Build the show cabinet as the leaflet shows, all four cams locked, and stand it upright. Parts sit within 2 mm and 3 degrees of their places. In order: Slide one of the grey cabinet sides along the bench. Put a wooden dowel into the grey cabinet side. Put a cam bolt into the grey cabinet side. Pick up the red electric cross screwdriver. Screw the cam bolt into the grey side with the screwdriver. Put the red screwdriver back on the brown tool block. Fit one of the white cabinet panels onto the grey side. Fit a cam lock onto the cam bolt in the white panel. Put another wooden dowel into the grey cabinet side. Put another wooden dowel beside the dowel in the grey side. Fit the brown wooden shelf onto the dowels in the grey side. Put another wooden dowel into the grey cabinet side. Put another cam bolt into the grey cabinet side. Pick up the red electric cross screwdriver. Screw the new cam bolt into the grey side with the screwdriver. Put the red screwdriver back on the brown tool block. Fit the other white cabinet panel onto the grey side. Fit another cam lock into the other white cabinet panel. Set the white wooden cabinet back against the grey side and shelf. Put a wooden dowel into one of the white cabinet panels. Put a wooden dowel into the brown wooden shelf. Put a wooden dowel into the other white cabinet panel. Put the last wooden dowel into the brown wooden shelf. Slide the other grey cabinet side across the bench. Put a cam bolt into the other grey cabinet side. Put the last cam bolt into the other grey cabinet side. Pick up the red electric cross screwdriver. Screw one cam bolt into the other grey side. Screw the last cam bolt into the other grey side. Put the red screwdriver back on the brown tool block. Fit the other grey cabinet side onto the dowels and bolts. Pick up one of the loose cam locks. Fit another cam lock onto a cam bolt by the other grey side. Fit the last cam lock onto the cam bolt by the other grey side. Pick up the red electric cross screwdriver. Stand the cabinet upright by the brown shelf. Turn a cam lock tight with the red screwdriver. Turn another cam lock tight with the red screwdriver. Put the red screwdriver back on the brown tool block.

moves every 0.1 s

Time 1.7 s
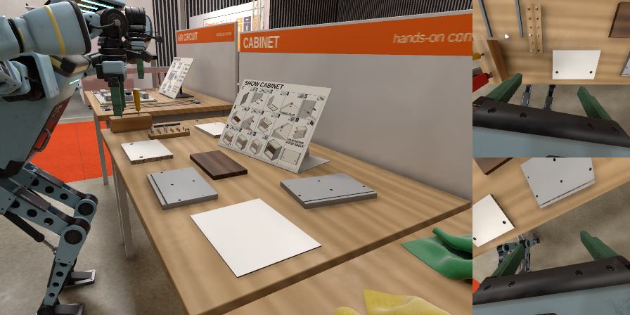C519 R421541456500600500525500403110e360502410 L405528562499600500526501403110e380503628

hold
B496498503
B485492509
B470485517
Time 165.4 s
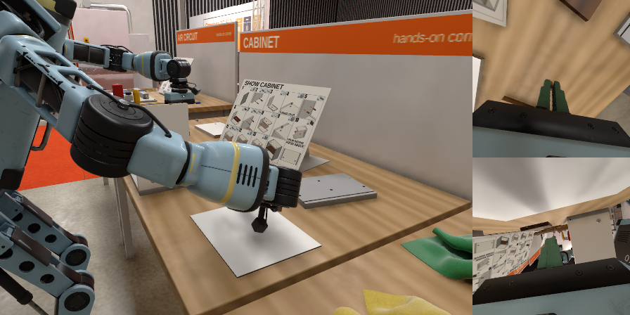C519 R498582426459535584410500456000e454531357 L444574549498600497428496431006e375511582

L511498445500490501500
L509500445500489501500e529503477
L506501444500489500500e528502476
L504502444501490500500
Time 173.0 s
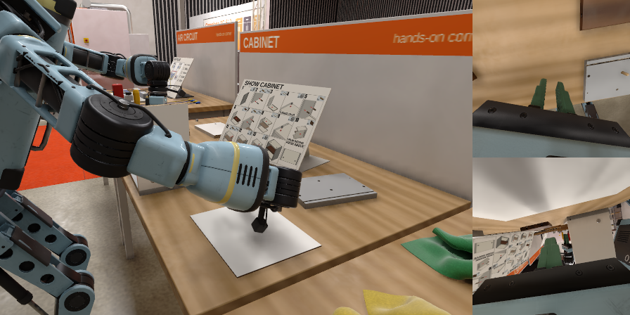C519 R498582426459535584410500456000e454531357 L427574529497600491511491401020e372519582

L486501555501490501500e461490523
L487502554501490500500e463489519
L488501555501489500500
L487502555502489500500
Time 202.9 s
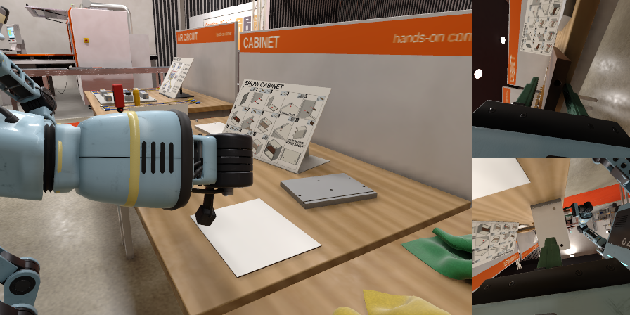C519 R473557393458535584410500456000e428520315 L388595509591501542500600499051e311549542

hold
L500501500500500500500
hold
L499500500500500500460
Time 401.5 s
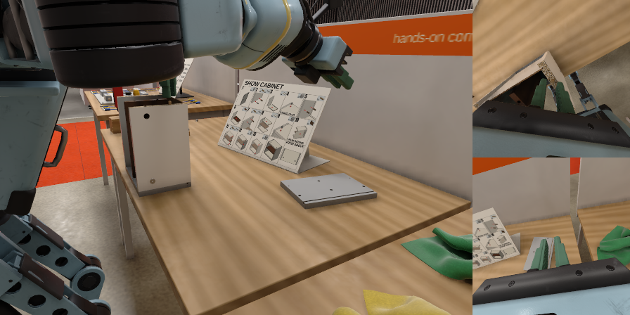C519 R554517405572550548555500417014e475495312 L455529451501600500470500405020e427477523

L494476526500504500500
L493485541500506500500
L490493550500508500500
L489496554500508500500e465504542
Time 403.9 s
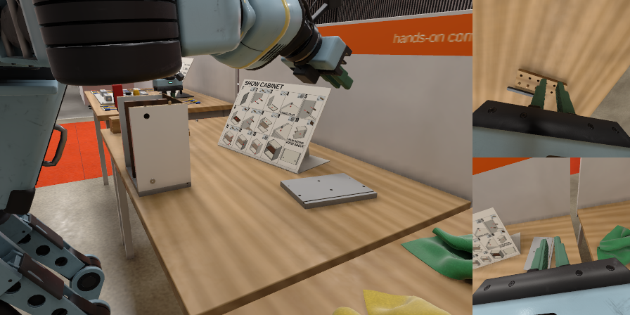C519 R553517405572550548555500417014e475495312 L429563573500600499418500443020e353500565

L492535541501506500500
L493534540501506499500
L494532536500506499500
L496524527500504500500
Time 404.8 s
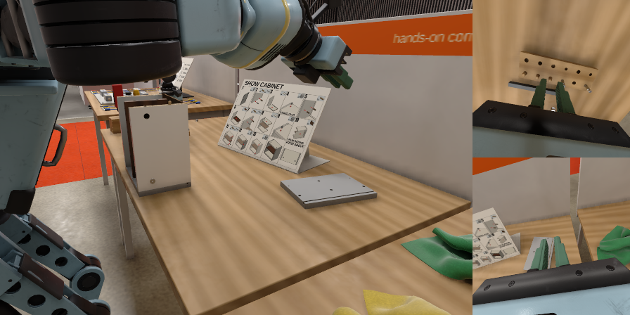C519 R553517405572550548555500417014e475495312 L425582595500600500412500453020e357506565

hold
L501509500e503500500
L501518500e507503500
L501521500
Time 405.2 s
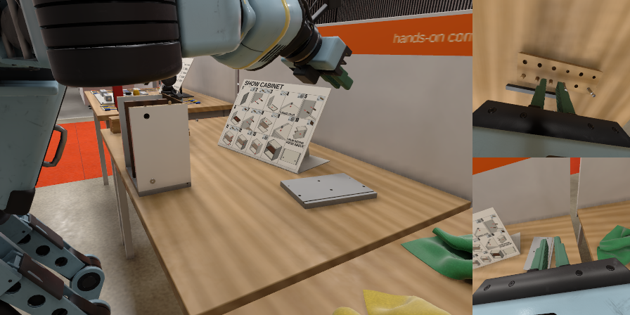C519 R553517405572550547555500417014e475495312 L425587595500600500412500453020e358506565

L501517500
L500510500500499500500
hold
L500500500
hold
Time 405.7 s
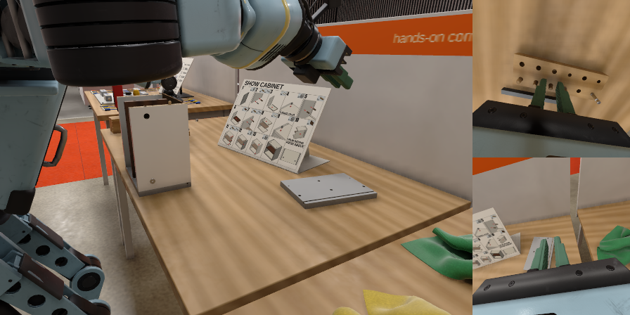C519 R553517405572550548555500417014e475495312 L425590595500600500412500452020e359508564

hold
L500502500
L501503500500501500500
hold
L500501500
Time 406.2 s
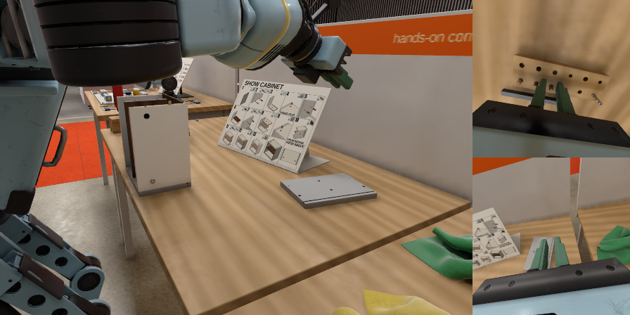C519 R553517405572550548555500417014e475495312 L425591595500600500412500453020e360509564

hold
hold
L500500500500500500480
hold
hold
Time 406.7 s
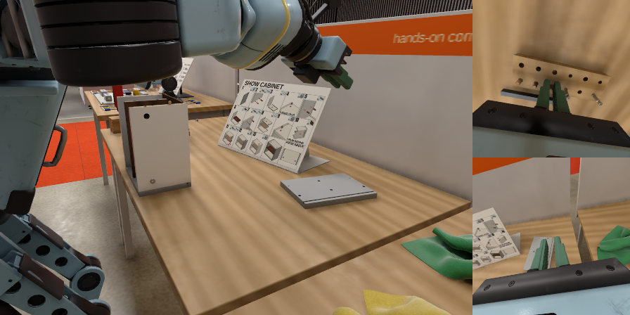C519 R553517405572550548555500417014e475495312 L425591595500600500412500453008e360509564

hold
hold
hold
L500495500
L500489500
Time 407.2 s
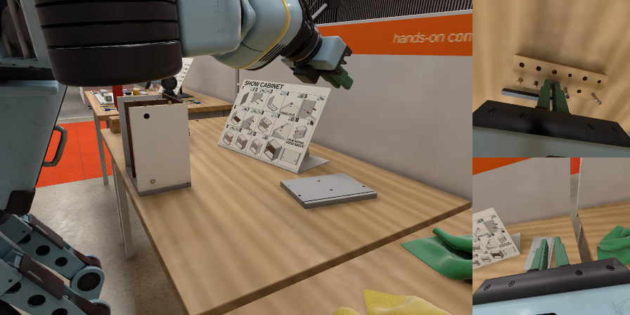C519 R553517405572550548555500417014e475495312 L425590595500600500412500453006e359508564

L501481500
L502474497499500499500
L506470488498499499500
L512468477498499498500
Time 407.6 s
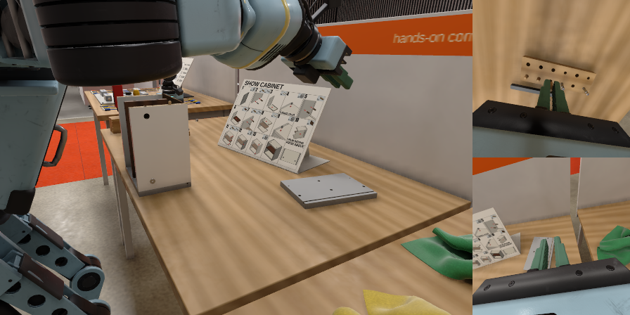C519 R553517405572550548555500417014e475495312 L427580593501600499412501453006e357505565

L518468467497499497500
L521469461496500496500
L522469459495500496500e503490501
L520469458495499497500e505489501
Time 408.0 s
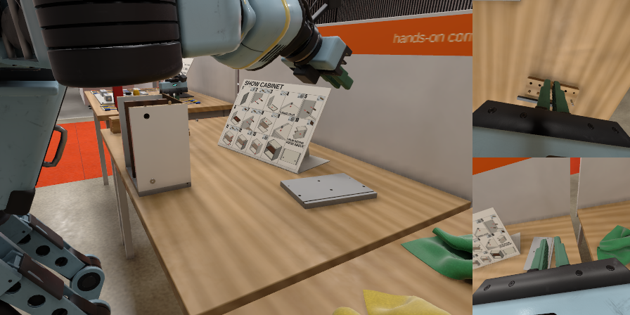C519 R553517405572550547555500416014e475495312 L436565575508599493413503451006e356501565

L518467457496499497500
L515466456496500497500
L513466456496500497500
L513467457496500498500
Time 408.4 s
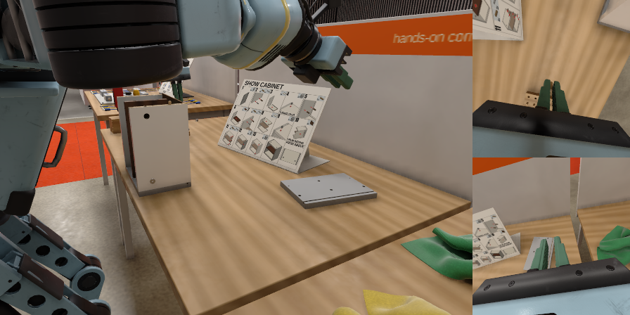C519 R553517405572550548555500417014e475496312 L442552559512599489413505451006e359498566

L511468456496500499500
L510468455496500499500e513489499
L509468455496501499500e516486498
L509468454496501499500
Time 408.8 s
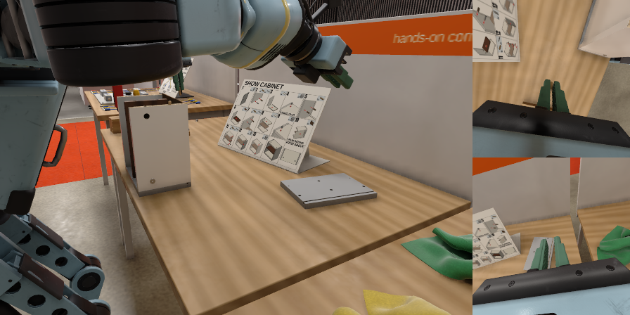C519 R553517405572550548555500417014e475495312 L448536537514598483413504451006e365493565

L508471453497501499500
L507473452497501500500
L506474451
L505476450498501501500
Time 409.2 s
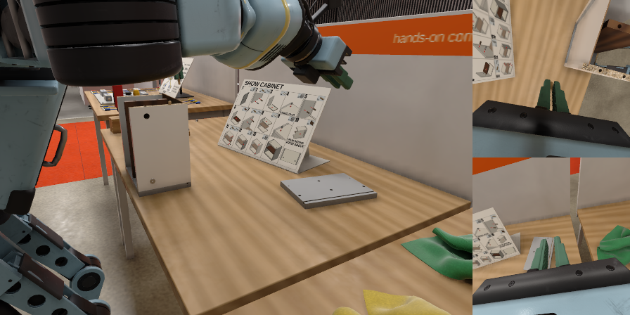C519 R553517405572550547555500416014e475495312 L451524516514597480413502452006e375489563

L501477449e528483490
L498478449499501502500e527481489
L495482449500502503500e531481485
L493489449502502503500
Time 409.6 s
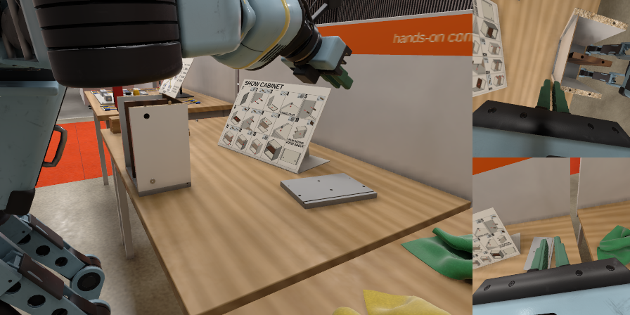C519 R553517405572550547555500416014e475495312 L450516494510597479412499453006e388481558

L492499449505501504500
L490508451507501504500
L487519458509500505500
L485525467510499505500
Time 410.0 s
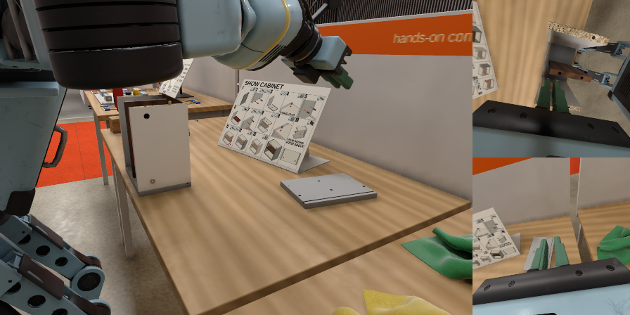C519 R553517405572550547555500416014e475496312 L445521475503600491411498453006e404476548

L487522479509499503500
L491515489507500502500
L495508496
hold
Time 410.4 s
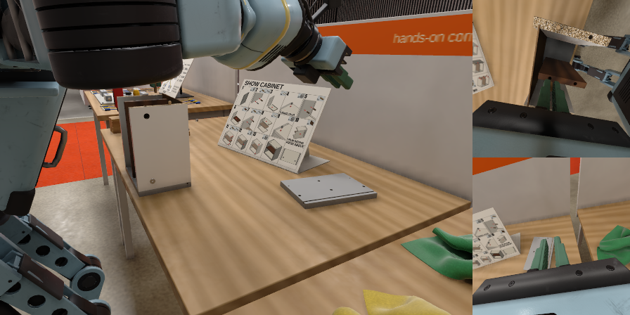C519 R553517405572550548555500417014e475496312 L442527470500600499412500453006e412475542

L500500500
hold
hold
L501504500
L501508500
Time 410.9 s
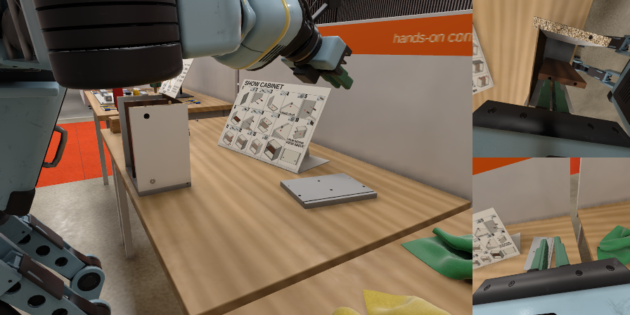C519 R553517405572550548555500417014e475496312 L442527470500600499412500453006e412475542

L502509500e501501499
L502508500
L501505500
hold
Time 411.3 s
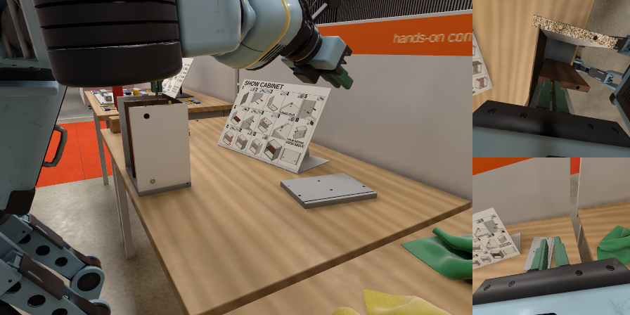C519 R553517405572550548555500417014e475495312 L443530470500600499412500453006e412476542

hold
L500503501
L500507501501500501500
L500510501
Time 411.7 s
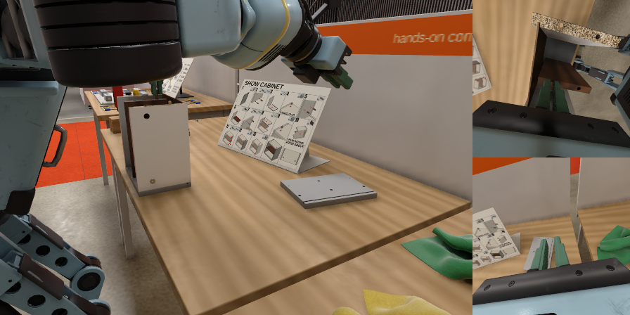C519 R553517405572550548555500417014e475495312 L443532470500600500412499453006e412477542

L501510500
L500508501
hold
hold
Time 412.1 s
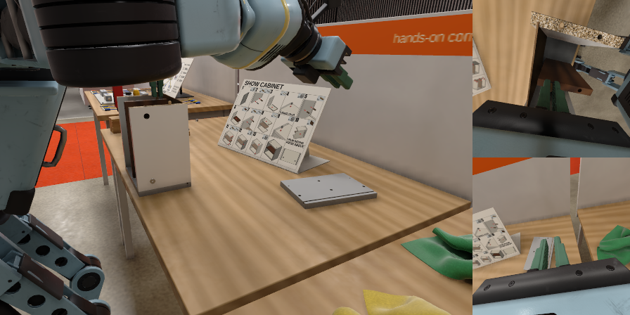C519 R553517405572550548555500417014e475495312 L443533470500600500412500453006e413478542

hold
hold
L500502501
L500499501
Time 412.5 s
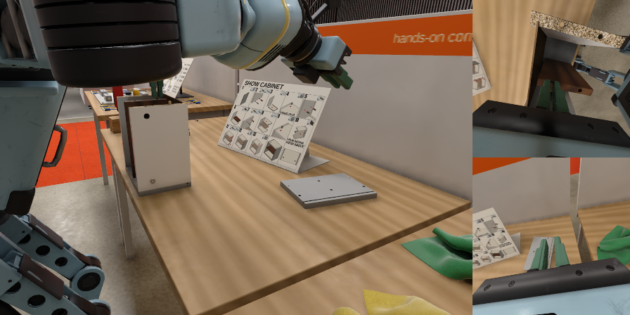C519 R553517405572550548555500417014e475495312 L443534470499600500412499453006e413478542

hold
L501499500
hold
hold
L501499500500499500514
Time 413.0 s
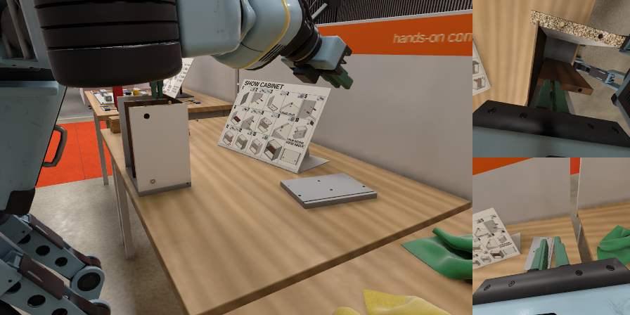C519 R553517405572550548555500417014e475495312 L443534470499600500412499453006e413478542

L500499500500499500508
hold
hold
L500499500
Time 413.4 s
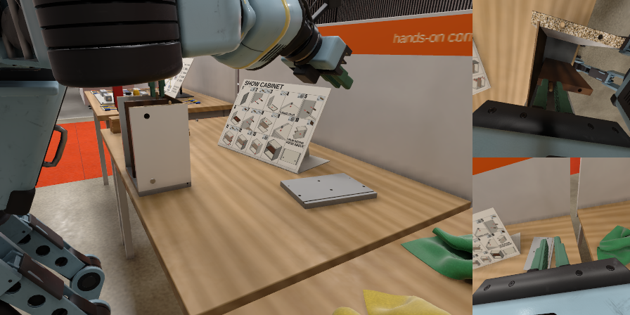C519 R553517405572550548555500417014e475495312 L443533470499600500412499453014e413478542

L499493502
L499487503
L499490503
hold
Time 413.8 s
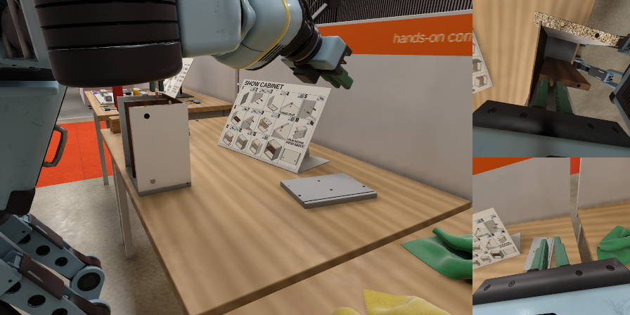C519 R553517405572550548555500417014e475495312 L442530471499600500412499452014e411476542

hold
hold
L500500500500500500486
hold
hold
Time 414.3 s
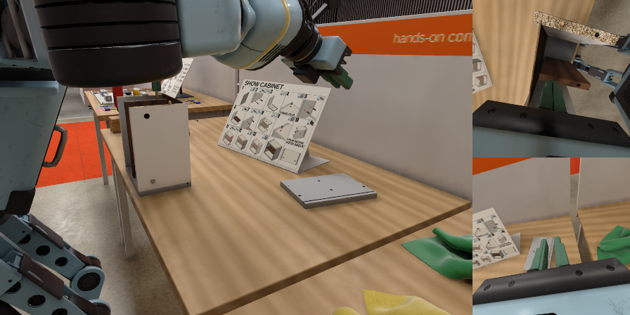C519 R553517405572550548555500417014e475495312 L442530471499600500412499453000e411476542

hold
L500504500
L500512500
L500518500
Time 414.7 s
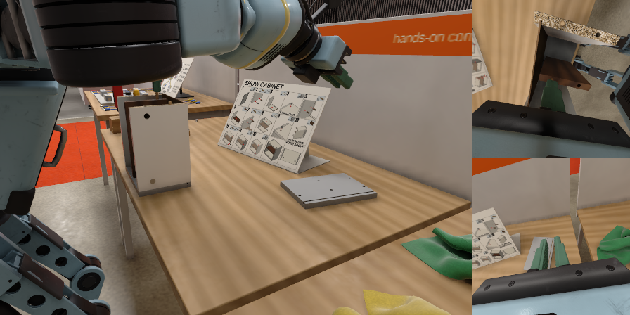C519 R553517405572550548555500417014e475495312 L442530471500600500412500452000e411477542

L500525500
L500524500
L499521500
hold
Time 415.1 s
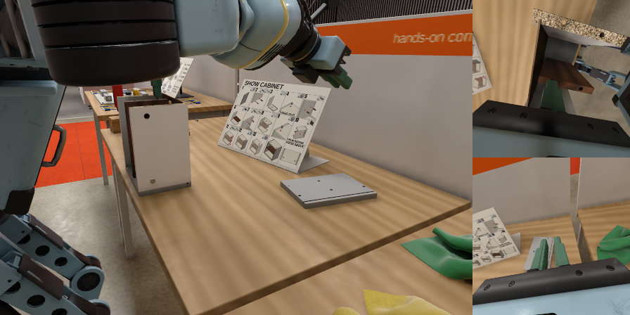C519 R553517405572550548555500417014e475495312 L443533471501600500412501452000e412479543

hold
hold
L499513501500500501520
L499507501
L499494501e498493500
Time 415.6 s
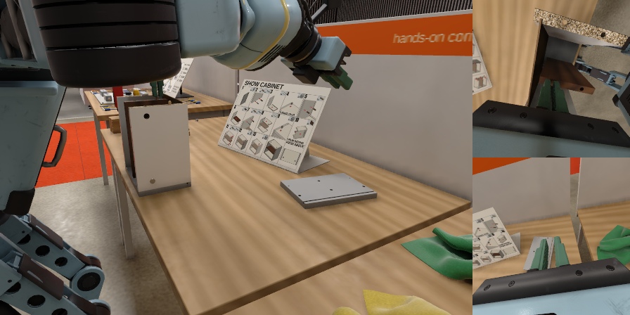C519 R553517405572550548555500417014e475496312 L443533472501600500412501452005e412479543

L497481503500499501500
L498471515500495500500
L497473529499490500500
L497484543499485500500
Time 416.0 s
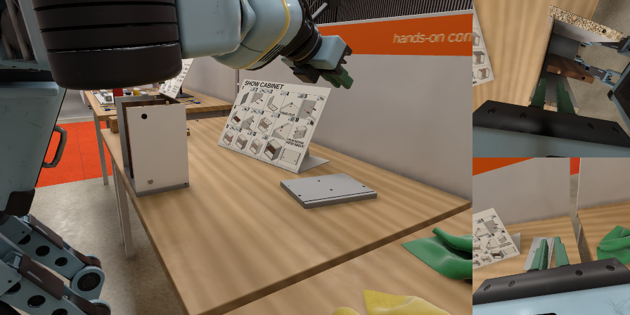C519 R553517404572550548555500417014e475496312 L442524478500600500416500446020e405474546

L497496551500482500500
L497507554500481500500e459508526
L496514554500481501500
L496519553501481501500
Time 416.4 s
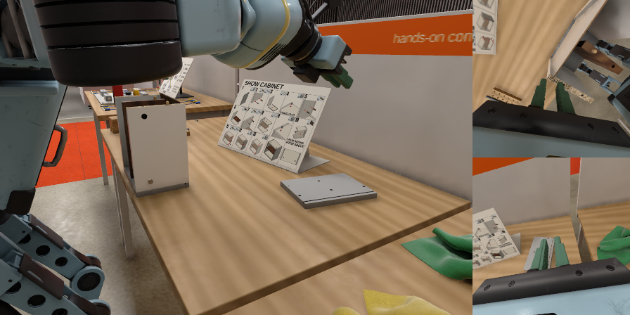C519 R553517405572550548555500417014e475495312 L440525501500600499434499425020e388477558

L497522552501481500500
L497523552501482500500
L496523552500482500500e465514511
L496523552500482500500e468511508
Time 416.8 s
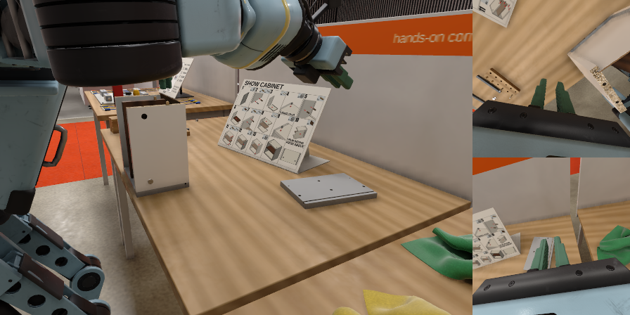C519 R553517405572550548555500417014e475495312 L438535523499600499457499410020e372485563

L497522552501482499500
L497523552501482500500
L497523552500482500500
L497523552500481500500
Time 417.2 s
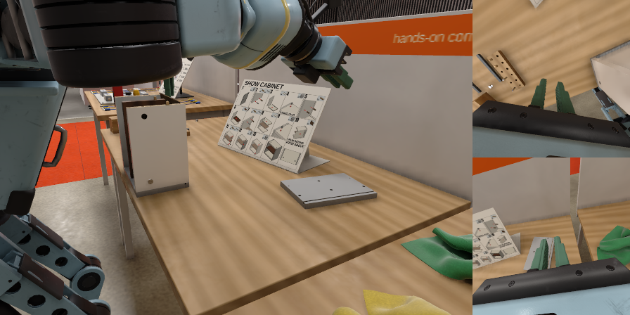C519 R553517405572550548555500417014e475495312 L437544543499600499479499402020e362490565

L497523552500481500500
L497524551501482500500e492507501
L497525551501482500500e496504500
L497525550501482499500
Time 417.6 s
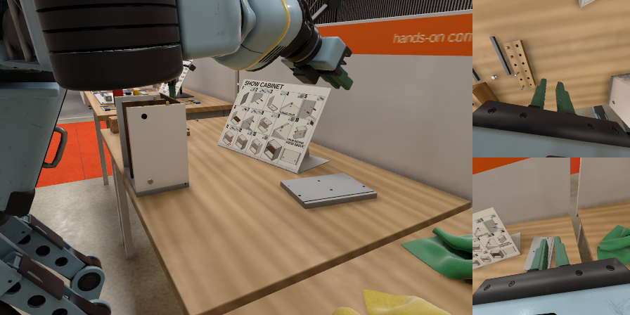C519 R553517405572550547555500417014e475496312 L435555568499600499511499401020e358494566

L497526549500483499500
L497533546500484500500
L499535543501485500500
L499538539501487500500
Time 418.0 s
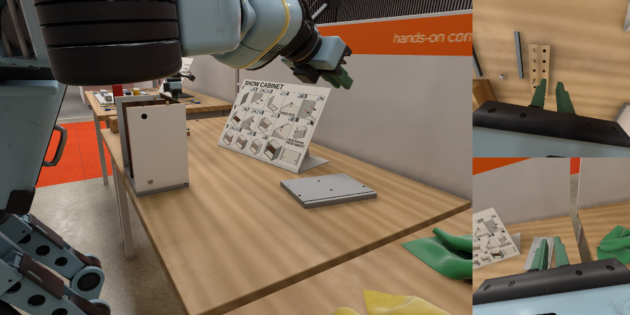C519 R553517405572550548555500417014e475495312 L433569588499600499535500406020e361498565

L499537534500488499500
L499529525500491499500
L500518515501494500500
L502508506
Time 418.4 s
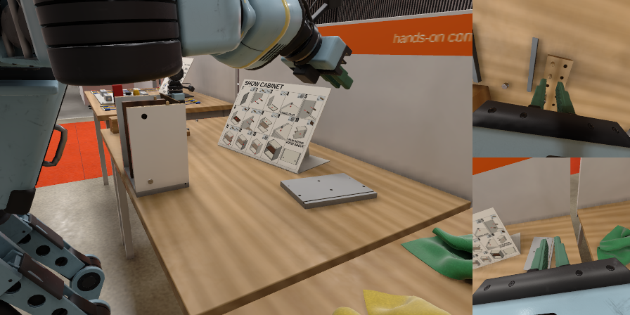C519 R553517405572550547555500417014e475495312 L432580599500600499546499411020e367504564

hold
L501500500
L500500500
hold
hold
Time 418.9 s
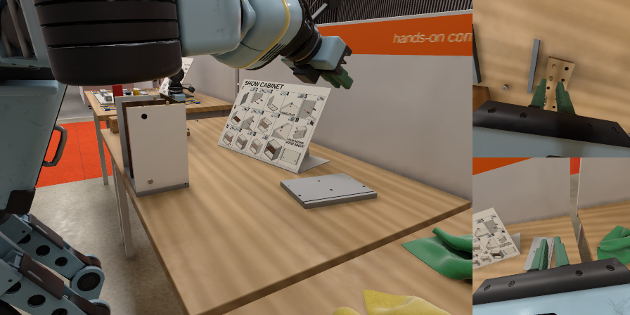C519 R553517405572550548555500417014e475495312 L432582600499600500548500412020e367504564

L500510500500500499500
L500519501e505505499
L500521501
L501516501
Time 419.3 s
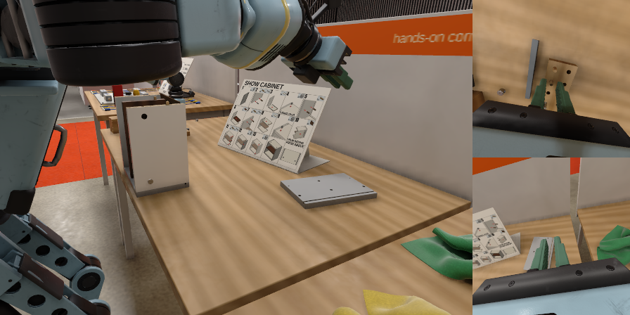C519 R553517405572550547555500417014e475495312 L432588601500600500548500412020e369506564

L501510500
hold
L500500500
hold
hold
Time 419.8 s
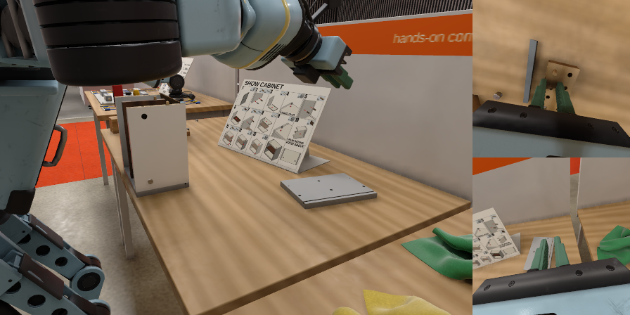C519 R553517405572550548555500417014e475495312 L432590600500600500548500412020e370507564

L500502500500501500500
L499503500
hold
hold
hold
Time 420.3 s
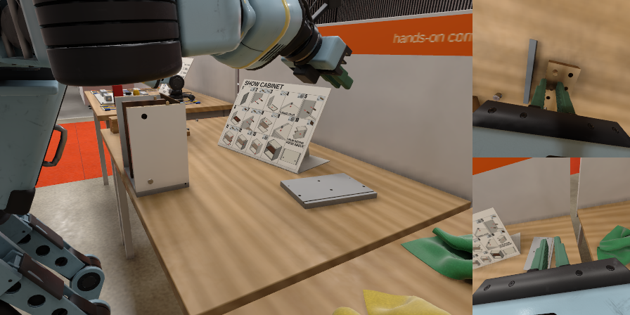C519 R553517405572550548555500417014e475495312 L432591600500600500547500412020e370508564

L500500500500500500480
hold
hold
hold
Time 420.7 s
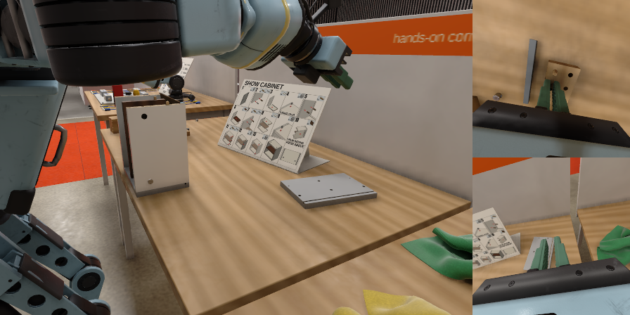C519 R553517405572550548555500417014e475495312 L432591600500600500547500412006e370508564

hold
hold
L500495500
L500489500
L500479499
